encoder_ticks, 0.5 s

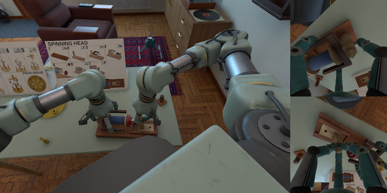R joints 79 53 -99 137 95 -89 58, 346 -188 893, 6 13 -99, 58 80 14, 13, tips 0 -13 146, 12 7 146, -13 8 146. L joints 73 5 -90 92 108 -109 -2, 437 -57 871, -1 1 -100, 56 83 0, 109, tips 0 57 147, 57 -31 147, -57 -31 147. Torso joints 401. Base. Head -32 52. Camera 90 -43 1429, 52 -33 -79, -54 -84 0
2944,2648,919,3605,3132,1032,2712,13,0,-13,146,12,7,146,-13,8,146,2883,2105,1026,3098,3282,807,2028,109,0,57,147,57,-31,147,-57,-31,147,401,0,0,2048,1679,2640

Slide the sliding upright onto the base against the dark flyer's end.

2950,2622,920,3589,3139,1030,2722,0,-1,-2,140,-4,0,137,2,1,137,2883,2106,1026,3099,3283,807,2028,93,0,50,147,36,-25,148,-36,-25,147,401,0,0,2048,1679,2640
